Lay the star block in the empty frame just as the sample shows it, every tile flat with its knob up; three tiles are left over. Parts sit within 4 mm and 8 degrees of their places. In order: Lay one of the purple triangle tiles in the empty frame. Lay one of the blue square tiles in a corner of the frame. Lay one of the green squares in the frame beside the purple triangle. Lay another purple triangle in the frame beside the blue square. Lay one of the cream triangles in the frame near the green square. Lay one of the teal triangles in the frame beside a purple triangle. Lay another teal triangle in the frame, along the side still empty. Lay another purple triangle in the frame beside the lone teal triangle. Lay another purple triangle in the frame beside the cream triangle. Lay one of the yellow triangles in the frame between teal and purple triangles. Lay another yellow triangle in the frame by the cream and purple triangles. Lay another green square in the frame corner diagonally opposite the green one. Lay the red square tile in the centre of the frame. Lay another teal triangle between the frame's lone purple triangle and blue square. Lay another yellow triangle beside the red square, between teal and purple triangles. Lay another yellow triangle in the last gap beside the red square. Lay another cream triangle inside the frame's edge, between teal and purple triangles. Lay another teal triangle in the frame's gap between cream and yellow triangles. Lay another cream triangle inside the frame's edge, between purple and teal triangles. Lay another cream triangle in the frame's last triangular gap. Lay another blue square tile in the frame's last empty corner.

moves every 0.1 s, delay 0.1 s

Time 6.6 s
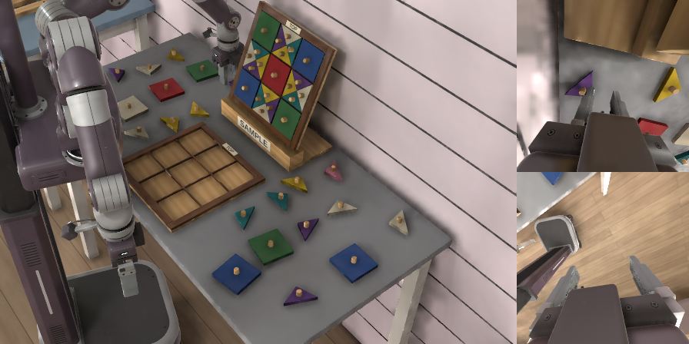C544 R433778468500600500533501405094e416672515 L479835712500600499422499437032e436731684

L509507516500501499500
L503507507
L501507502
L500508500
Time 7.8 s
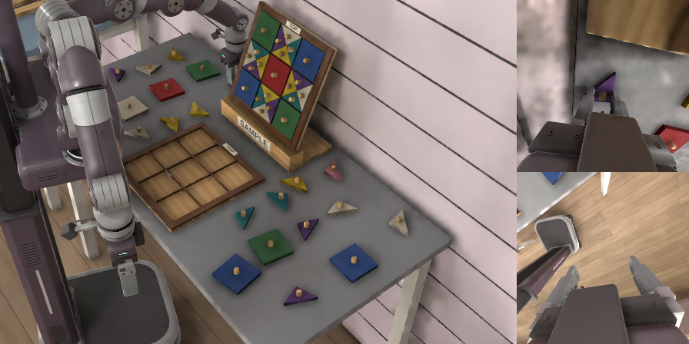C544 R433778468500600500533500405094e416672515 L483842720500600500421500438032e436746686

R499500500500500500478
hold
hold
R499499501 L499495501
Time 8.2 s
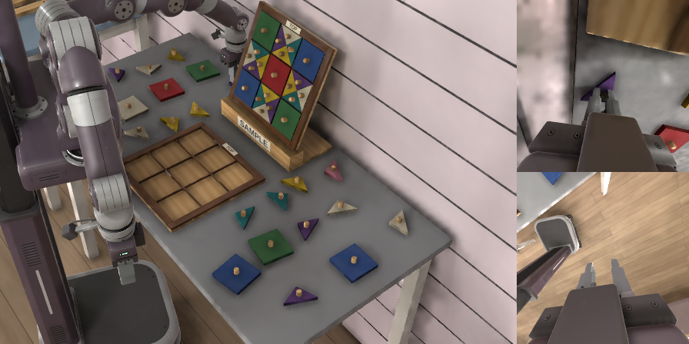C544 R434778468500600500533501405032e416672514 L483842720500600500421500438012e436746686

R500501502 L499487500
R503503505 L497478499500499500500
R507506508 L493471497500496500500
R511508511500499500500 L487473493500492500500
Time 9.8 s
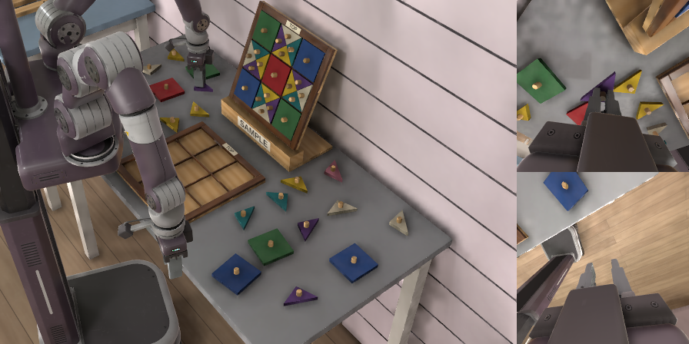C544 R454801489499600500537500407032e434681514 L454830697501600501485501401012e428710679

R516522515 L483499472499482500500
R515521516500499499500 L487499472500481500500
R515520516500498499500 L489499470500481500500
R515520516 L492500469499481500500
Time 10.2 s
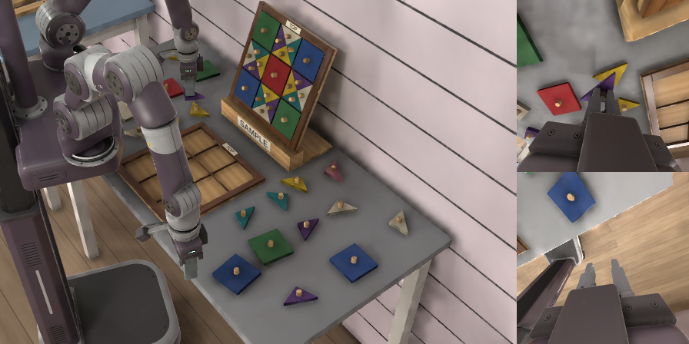C544 R461810496499600500538500407032e443688513 L448830685500600501513501401012e428706673

R515519516 L495499469499482500500
R516518516500499499500 L497499469500481500500
R515517516 L500499469500481500500
R515516516500499499500 L504500469499482500500
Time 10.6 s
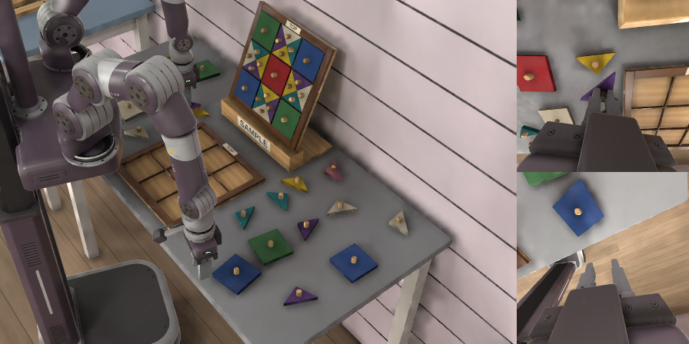C544 R468819502499600500540500408032e451695515 L446830671500600501541501409012e430704664

R515514517 L506500469499481500500
R515512516500499499500 L508500471500481500500
R515510516500498499500 L510499471500481500500
R515508516 L511499471499482499500
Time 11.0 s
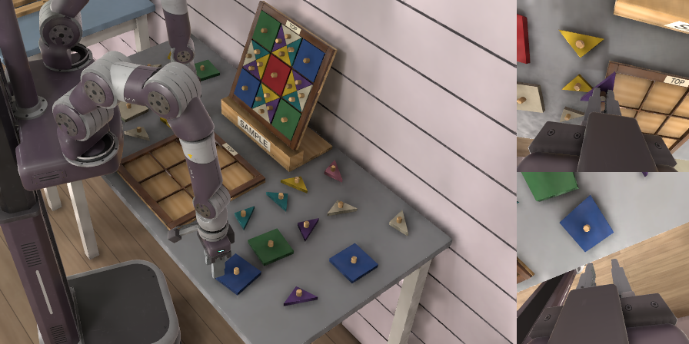C544 R474825508500600500540500409032e459701519 L448830659500600501562501422012e433704654

R516505516 L513499471499482499500
R515503517501499500500 L515500473500481500500
R515502517 L517500473500481500500
R512504515 L518500473499481499500
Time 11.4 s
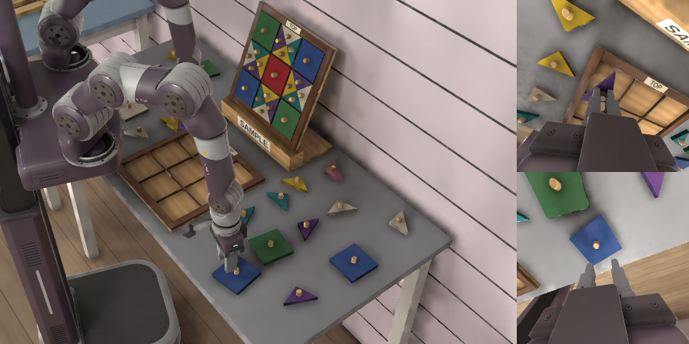C544 R481829515500600500542500409032e464705525 L454830647500600501582501442012e435705644

R510509511500499499500 L517500474499482499500
R506512507 L515503478499484500500
R503511504 L514507483500487499500
R500508502 L509510489500491499500
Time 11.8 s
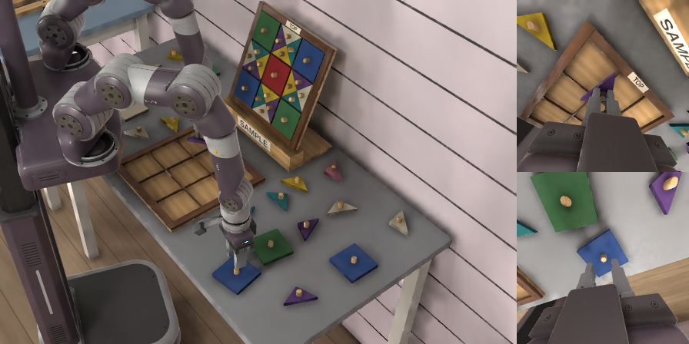C544 R487833521500600500544500410032e467709528 L462831634499600500595501470012e437708636

L503510495
L500507499
hold
hold
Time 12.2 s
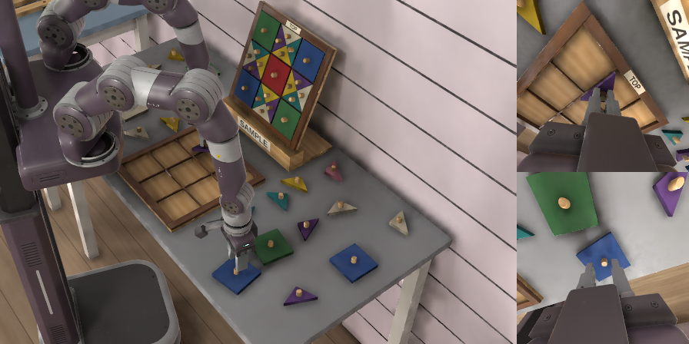C544 R487836521500600500543500410032e468711528 L465835631500600501597500477012e439712633

hold
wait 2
R498498501
hold
R498498501
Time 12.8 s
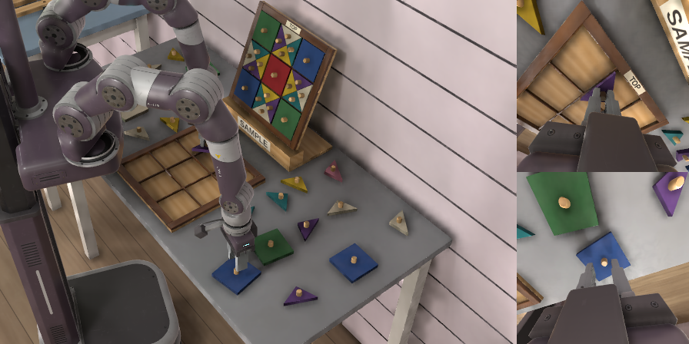C544 R487835521500600500543500410032e468711528 L465835631500600500597500477012e439712633

hold
hold
R498503499 L501500499
R497507498 L503501499
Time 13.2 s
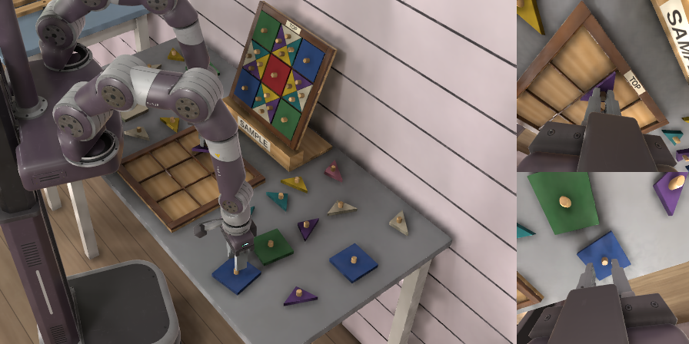C544 R487835521500600500543500410032e468710528 L465835631500600500597500477012e439712633

R498511498 L503503499
R499512499 L502504499
R498511500 L500505500
R498509500 L499506501
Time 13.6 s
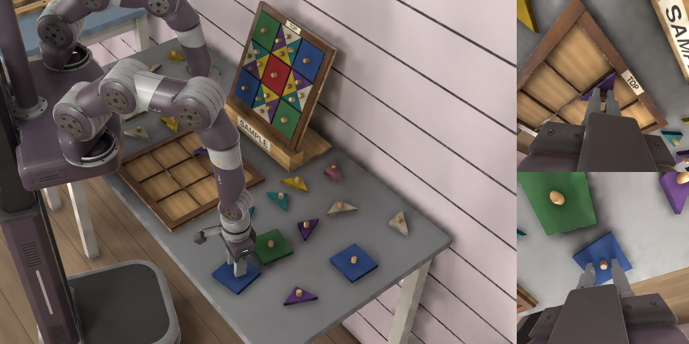C544 R487841520500600500544500410032e469715527 L466837630500600501597500477012e440714633

R499506500 L499507501
R500503500 L499507501
L499506501
L499504500
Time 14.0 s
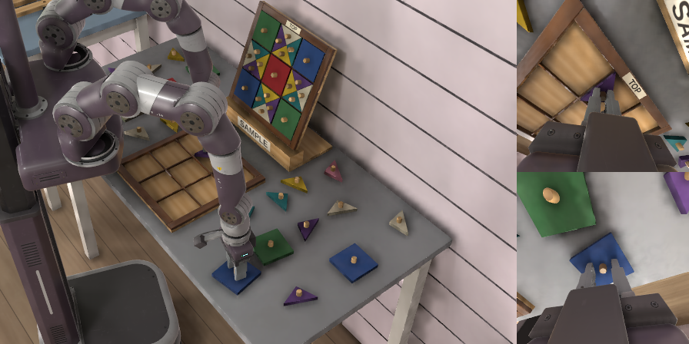C544 R487843520500600500543500410032e470718526 L466840630500600500597500477012e441717633

R498499501
hold
hold
hold
L499499500
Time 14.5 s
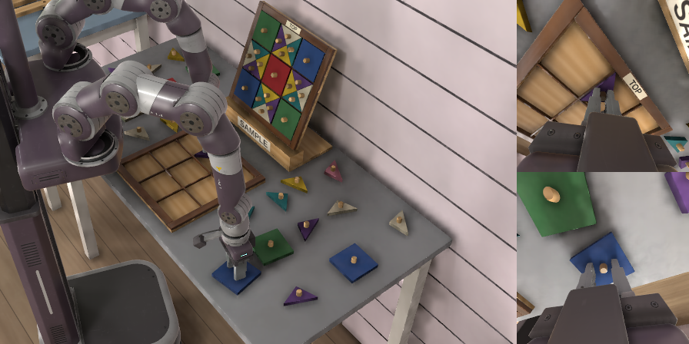C544 R486843520500600500543500410032e470718526 L466840630500600501597500477012e441718633

hold
hold
hold
L499500501500500499520
hold
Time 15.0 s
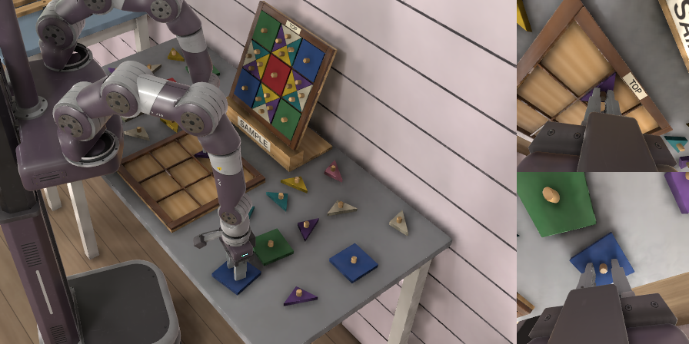C544 R486843520500600500543500410032e470718526 L466840630500600500597500477012e441717633

L499499501500500500500
hold
L499497500
L499492500
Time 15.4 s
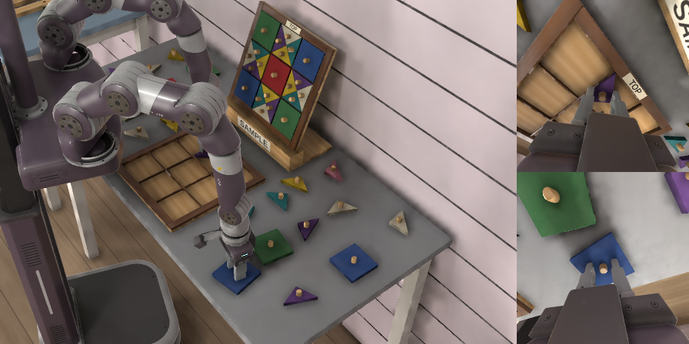C544 R486843520500600500543500410032e470718526 L466840630501600501597500477032e441717633

L499487500
L498485501
L499486501
L499492501
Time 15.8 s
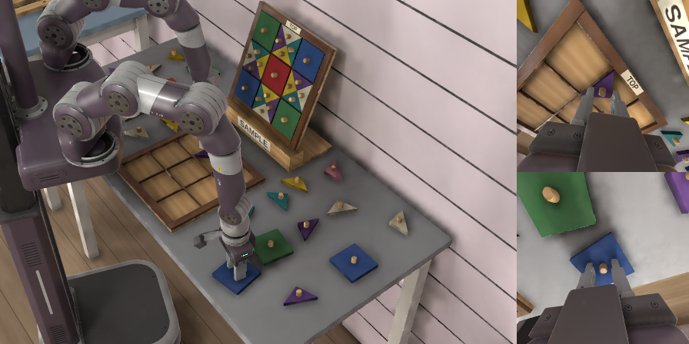C544 R486843520500600500543500410032e470718526 L466836630501600501597499477032e440713633

hold
hold
hold
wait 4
R499499501500500500468
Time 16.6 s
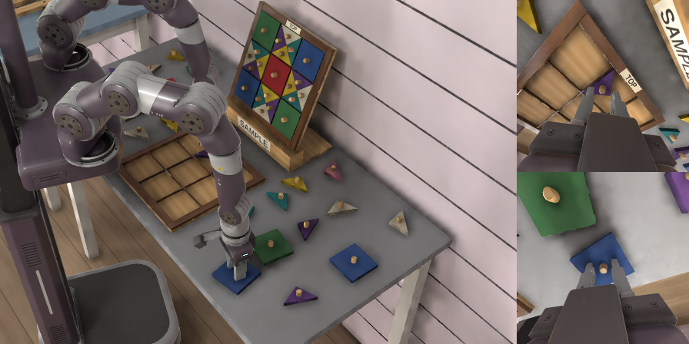C544 R486843520500600500543500410032e470718526 L466834630500600501597500477032e439712633

hold
hold
hold
R499496500 L498498501
R499488500 L498496501
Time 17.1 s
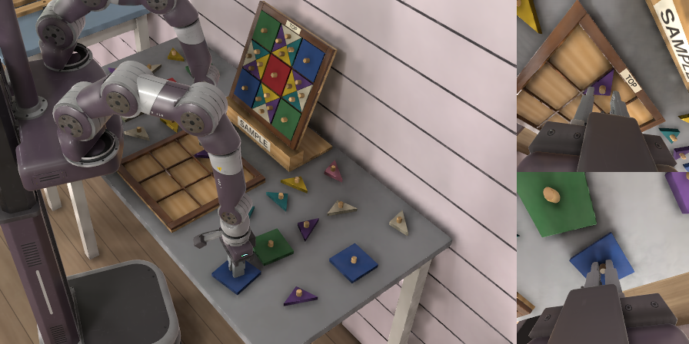C544 R486844520500600500544500410013e470718526 L466834630500600501597500477032e439712633

R499480502 L498493503
R499472508 L495491509499502500500
R498471516500501500500 L491491518499504500500
R498477527500502500500 L486494530500507500500
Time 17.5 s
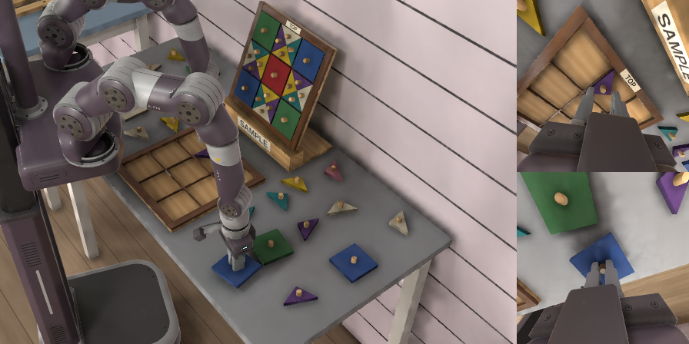C544 R486836522500600500543500410013e468711528 L466832632500600500597500476032e438709635

R498487535500502500500 L483497539500510501500
R498494540500502500500 L483498545500511500500
R498498542501502501500 L483499549500512500500
R498499542501502500500 L484499549501512500500
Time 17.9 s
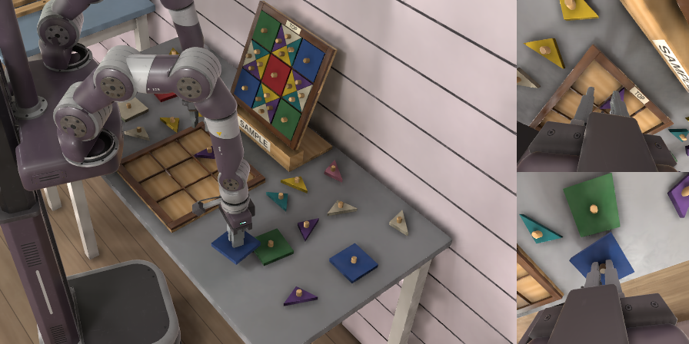C544 R486830535500600499541499409013e468704539 L459830648500600499593499463032e436706646

R498500542501503500500 L485500549501512500500
R498500542500503500500 L488500550501512500500
R498499542500502500500 L490500551501512500500
R498499542501502500500 L492499551501512501500
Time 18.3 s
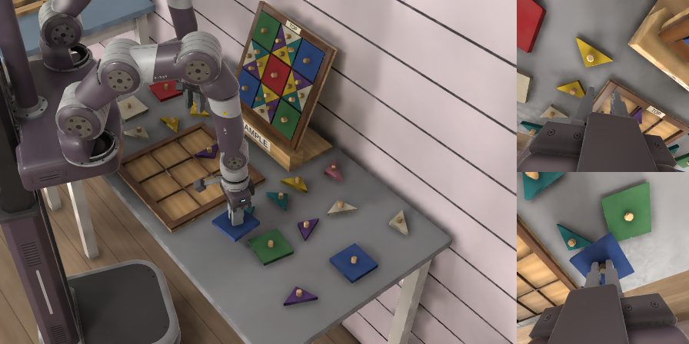C544 R485830553500600499537499407013e468704553 L453830669501600499585499447032e432706662

R497500542501503500500 L494499551501512501500
R497500542501503500500 L496500551501512500500
R498499542501502500500 L497500552500512500500
R498499542501502500500 L500499552501511500500
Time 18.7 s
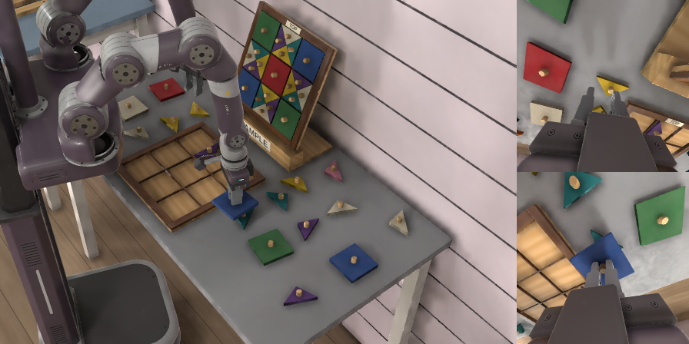C544 R485830571500600499533499406013e467704567 L450830691500600499574500433032e427708677

R498500542501503500500 L502499551501511500500
R498500542501503500500 L504499551501512500500
R498500541501502500500 L505500552501512500500
R499500540501502500500 L507500551501512500500
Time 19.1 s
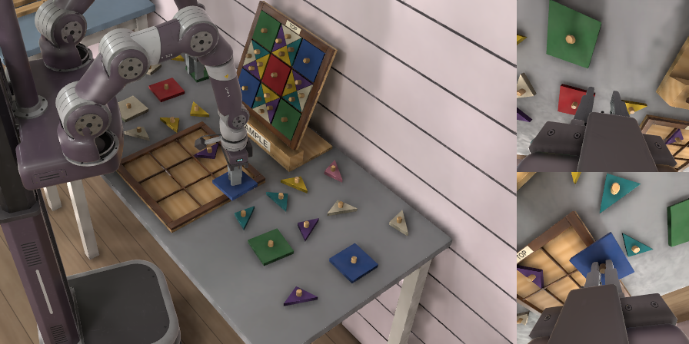C544 R484830589500600499530499404013e464706580 L451830714500600499561499421032e423713689

R499502537501502500500 L508502546501511500500
R498507530501502500500 L507508537501509499500
R499510520 L506512525501506499500
R499510510 L504512512
